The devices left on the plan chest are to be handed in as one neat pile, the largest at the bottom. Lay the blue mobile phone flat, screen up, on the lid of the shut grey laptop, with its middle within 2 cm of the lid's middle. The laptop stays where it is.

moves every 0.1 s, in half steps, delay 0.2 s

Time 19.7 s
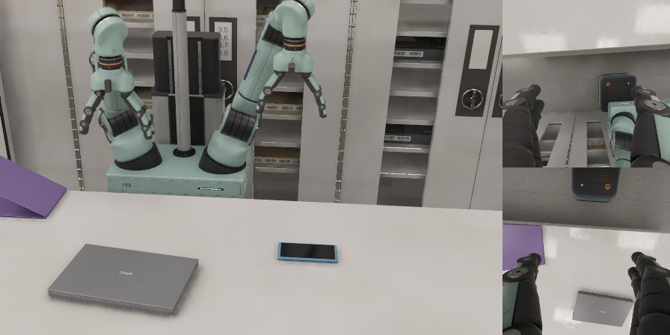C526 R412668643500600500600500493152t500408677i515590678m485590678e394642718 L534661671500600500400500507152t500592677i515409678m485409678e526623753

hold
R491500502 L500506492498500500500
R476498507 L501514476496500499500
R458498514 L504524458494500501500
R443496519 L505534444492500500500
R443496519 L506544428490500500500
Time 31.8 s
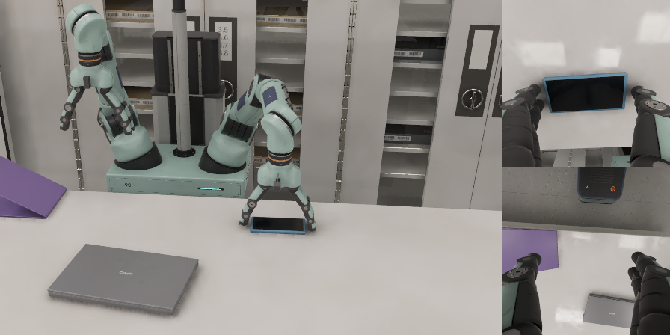C526 R398667647500600500600500493152t500408677i515590678m485590678e383633727 L524719610500600500400500505152t500592677i515409678m485410678e516659697

L500516500
L500500500
hold
hold
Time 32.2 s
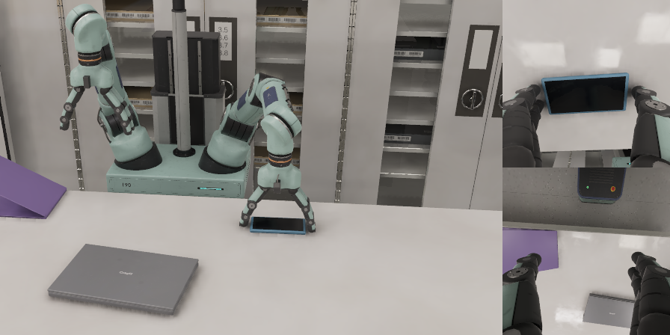C526 R398667648500600500600500493152t500408677i515590678m485590678e383633727 L524720610500600499400500505152t500592676i515409678m485409678e516658698

hold
hold
hold
Lt500496500i500504500m500504500
Lt500493500i500508500m500507500
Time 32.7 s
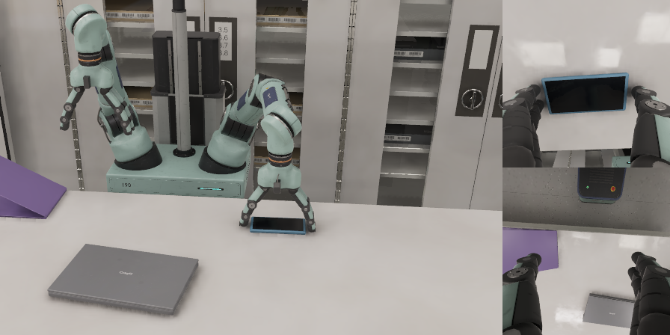C526 R398667647500600500600500493152t500408677i515590678m485590678e383633727 L524719610500600500400500505152t500592676i515409678m485409678e516659698

Lt500490500i500510500m500510500
Lt500495500i500506500m500506500
Lt500499501i500500501m500506501
Lt500496503i500504502m500504502
Lt500491504i500509503m500507503
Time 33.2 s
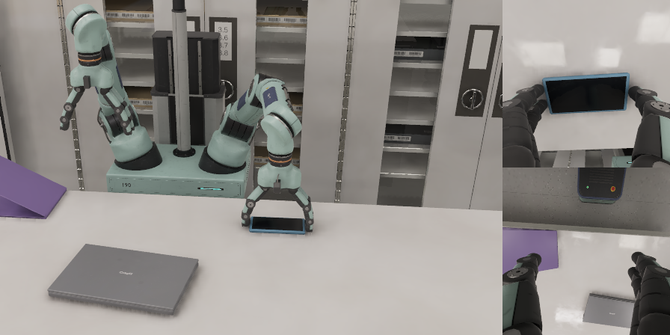C526 R398667647500600500600500493152t500408677i515590678m485590678e383633727 L524720610500600500400500505148t500586676i515417677m485416677e516659698

Lt500486504i500513503m500510503
hold
Li500511502m500510502
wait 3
L498494502
L495484505
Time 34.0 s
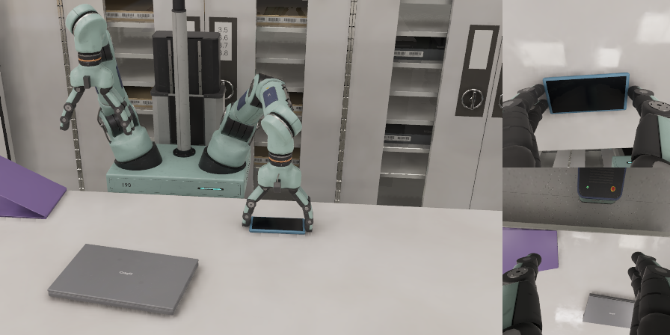C526 R398667647500600500600500493152t500408677i515590678m485590678e383633727 L524719610500600500400500505145t500585677i515418678m485418678e516659698

L487470504498500500500
L475460501494500499500
L458458487490500500500
L442460472484502501500
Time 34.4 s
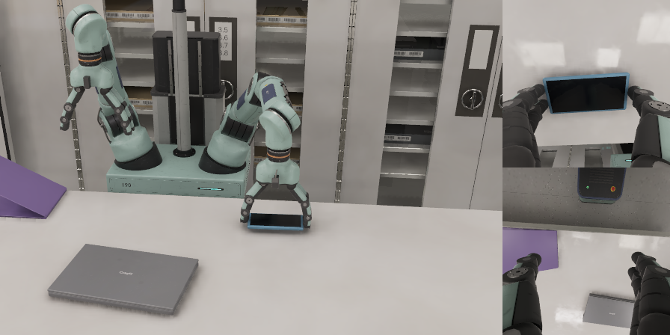C526 R398667647500600500600500493152t500408677i515590678m485590678e383633727 L522716610500600499400500505145t500585677i515418678m485418678e515658698

L425468458479504502500
L414474452475506501500
L406478449473506503500
L407482447473504503500
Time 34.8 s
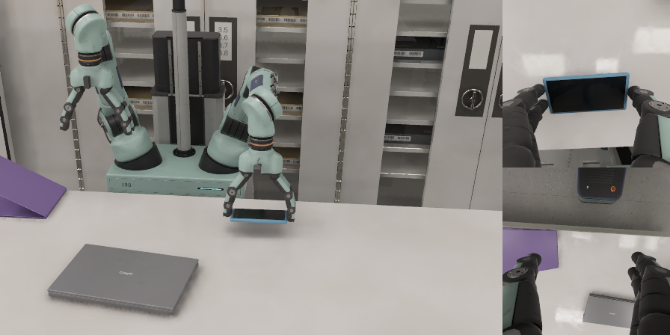C526 R398667647500600500600500493152t500408677i515590678m485590678e383633727 L509708603499599487400500507145t500585677i515418678m485418678e510654700

L407484445473504503500
L405488444473506503500
L405488444473506503500
L407490445471504502500
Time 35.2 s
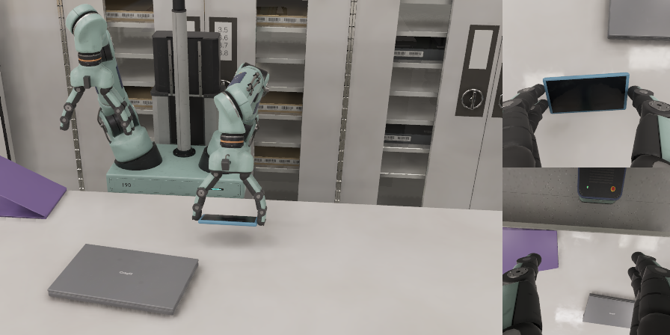C526 R398667647500600500600500493152t500408677i515590678m485590678e383633727 L489705592498595469401501511145t500585677i515418678m485418678e503652700

L407490445471504502500
L405490446473506503500
L405490444471506502500
L405492444471506502500
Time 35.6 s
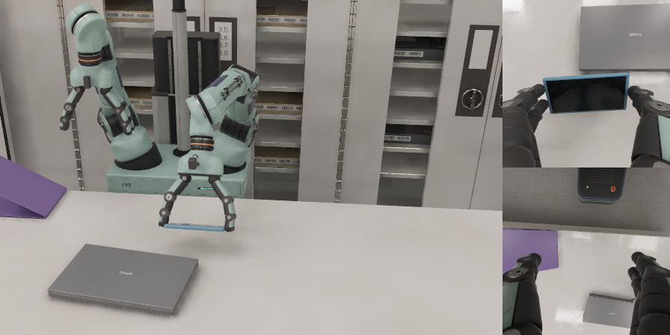C526 R398667647500600500600500493152t500408677i515590678m485590678e383633727 L470703580495588452401502514145t500585677i515418678m485418678e495653699

L405494444469506502500e462522486
L407496445469506502500
L417500449471506502500
L427502455473504503500
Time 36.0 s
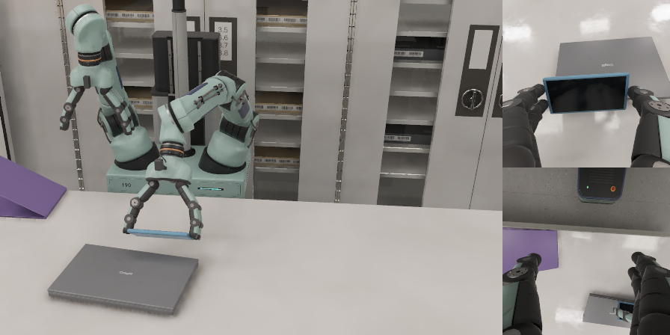C526 R398667647500600500600500493152t500408677i515590678m485590678e383633727 L450702568492576436402504517145t500585677i515418678m485418678e486657696

L446508463477504504500
L465510471481504502500
L482510478485502501500
L492506488492502500500
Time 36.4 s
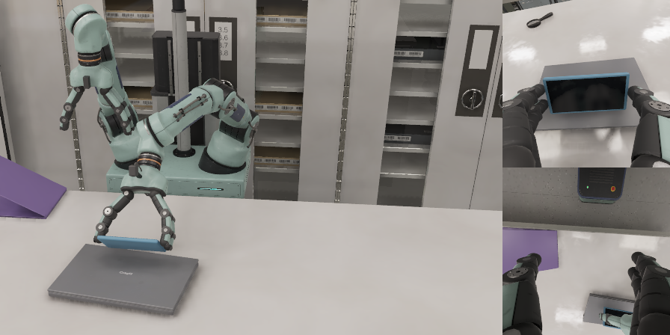C526 R398667647500600500600500493152t500408677i515590678m485590678e383633727 L436703559488564424402505519145t500585677i515418678m485418678e478663694

L497502495
L500500498
L500500500498500500500t500488503i500511503m500511503
hold
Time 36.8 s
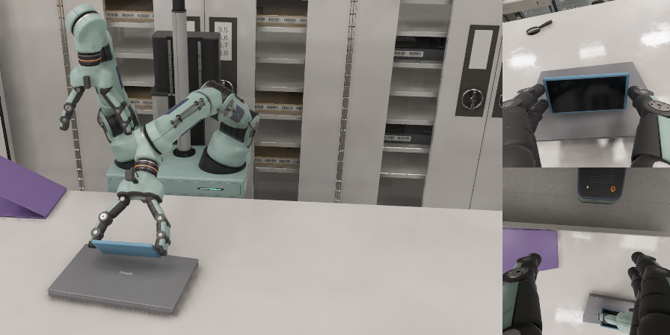C526 R398667647500600500600500493152t500408677i515590678m485590678e383633727 L434704556487561421402506520145t500585677i515418678m485418678e477664693

hold
L502498500
hold
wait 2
L502496500
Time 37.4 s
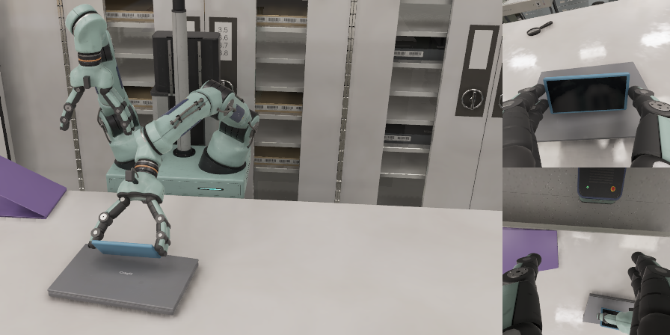C526 R398667647500600500600500493152t500408677i515590678m485590678e383633727 L434704556488560421402506520145t500586677i515419678m485419679e477664693

hold
L500498500
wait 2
L500500500t500490503i500509502m500508502
L502504498
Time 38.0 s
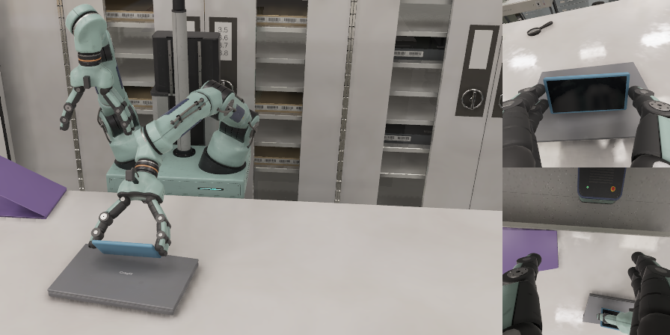C526 R398667647500600500600500493152t500408677i515590678m485590678e383633727 L434704556488560421402506520145t500586677i515419678m485419679e477664693

L503508495500500502500t500491502i500508502m500507502
L501510494t500492502i500507502
L501510496m500506502
L499508496
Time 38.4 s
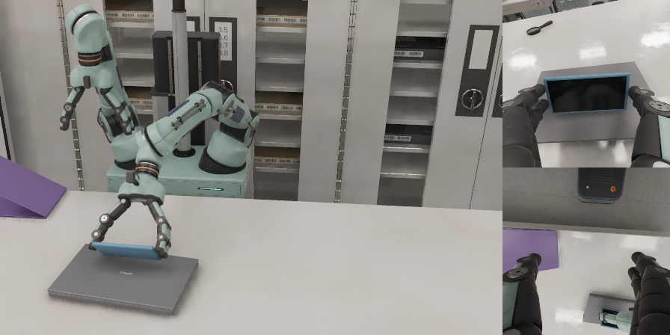C526 R398667647500600500600500493152t500408677i515590678m485590678e383633727 L434705555487560421402506520146t500587677i515419678m485419679e477665693

L499508494
L500506492m500506501
L500506492
L498506491i500506501
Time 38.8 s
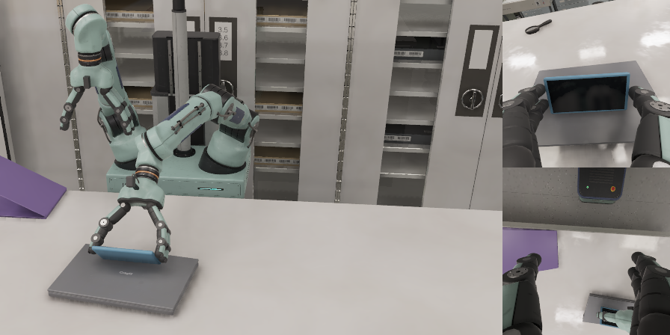C526 R398667647500600500600500493152t500408677i515590678m485590678e383633727 L434707554487560421402506520146t500587677i515419679m485419679e477667692

L498508489
L498510491
L500506492t500492502i500505501m500508502
L499506494
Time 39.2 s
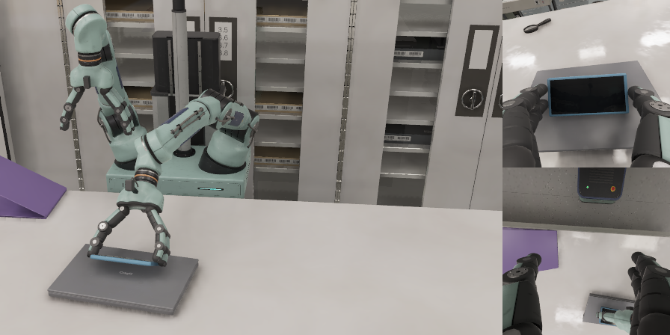C526 R398667647500600500600500493152t500408677i515590678m485590678e383633727 L434709552487560421402505520143t500585677i515423679m485418678e476670690

L499506494i500501500m500509502
L499508494t500495501
L499508494t500496501i500498500m500508502
L499510496t500497500i500497499m500507501
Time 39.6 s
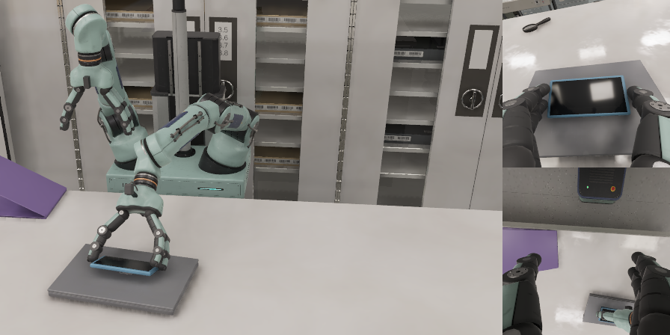C526 R398667647500600500600500493152t500408677i515590678m485590678e383633727 L434710551487560421402506520141t500584677i515426680m485417678e475673689

L496510497t500497500i500498499m500504500
L498514498t500499500i500498499m500501500
L498516498
L500500500500500500500
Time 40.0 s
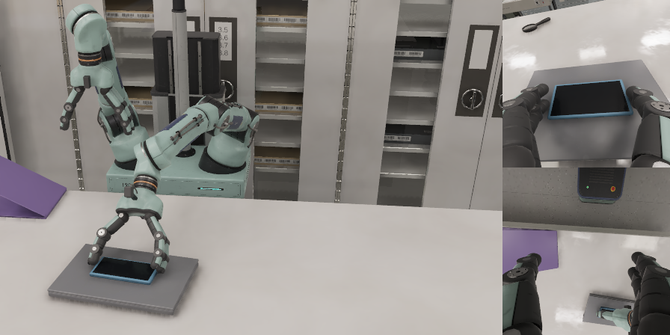C526 R398667647500600500600500493152t500408677i515590678m485590678e383633727 L433712550487560421402506520139t500583677i515424679m485420678e474675688

Lt500499500m500502501
hold
Lm500503500
hold
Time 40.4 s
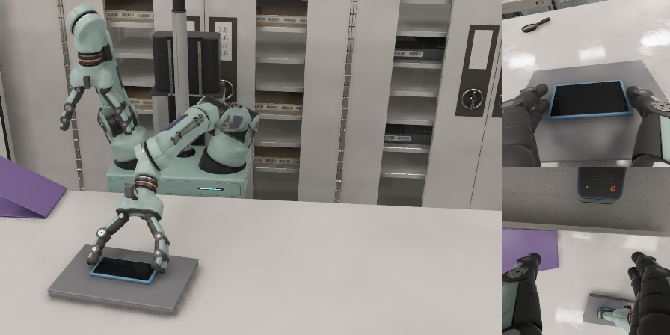C526 R398667647500600500600500493152t500408677i515590678m485590678e383633727 L433712550487559421402505520140t500583677i515423679m485419678e474675688

hold
L500500500502500500500m500502501
Lt500499500m500501500
Lt500501500m500500501
Li500499500m500499500
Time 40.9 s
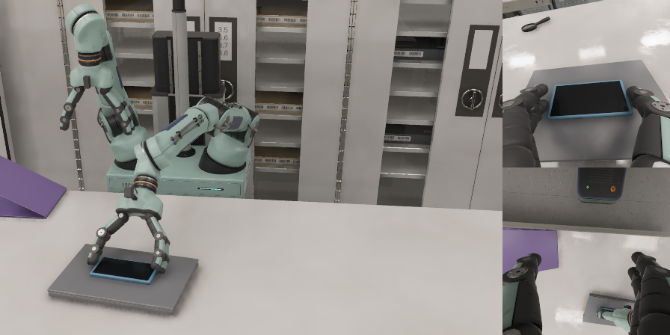C526 R398667647500600500600500493152t500408677i515590678m485590678e383633727 L433712550487560421402505520140t500583677i515423679m485419677e474675688

Lt500501500i500498500m500499500
Lt500501500i500498500m500499500
Lt500503500i500497500m500497500
Lt500506500i500493500m500494500
Lt500506500i500492500m500494500
Lt500504500i500492499m500495500
hold
Li500498500m500499501
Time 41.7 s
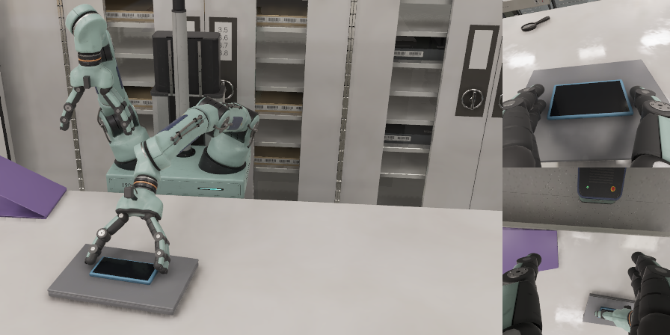C526 R398667647500600500600500493152t500408677i515590678m485590678e383633727 L433712550487560421402505520152t500590676i515414679m485412677e474676688

Li500499500
L500492502
L501480504
L504460513
L506444520
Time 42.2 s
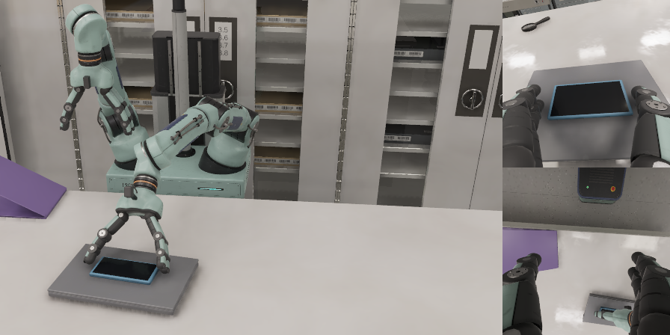C526 R398667647500600500600500493152t500408677i515590678m485590678e383633727 L433711550487560421402505520152t500592676i515410678m485409678e474675688

L508430532
L511422545
L512424551
L513434549
